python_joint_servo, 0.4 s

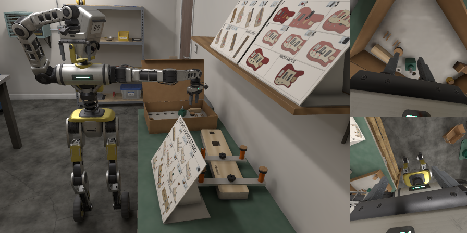R joints 157 6 -104 76 -25 103 -111, 277 22 512, 0 0 -100, 0 -100 0, 110. L joints 101 64 90 76 -98 -82 -104, -41 696 140, 0 -1 -100, 58 -81 1, 47. Torso joints 473. Base. Camera 1552 334 783, -90 13 -42, 13 99 4
right.servo_j([2.734, 0.105, -1.808, 1.323, -0.432, 1.797, -1.932])
right.gripper.move(0.110)
left.servo_j([1.768, 1.109, 1.571, 1.331, -1.707, -1.432, -1.806])
left.gripper.move(0.047)
torso.move(0.473)
base.move(0.000, 0.000, 0.000)

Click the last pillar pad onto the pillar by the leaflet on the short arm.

right.servo_j([2.731, 0.104, -1.810, 1.320, -0.433, 1.797, -1.934])
left.servo_j([1.767, 1.106, 1.572, 1.332, -1.708, -1.431, -1.804])
base.move(-0.043, 0.000, 0.000)
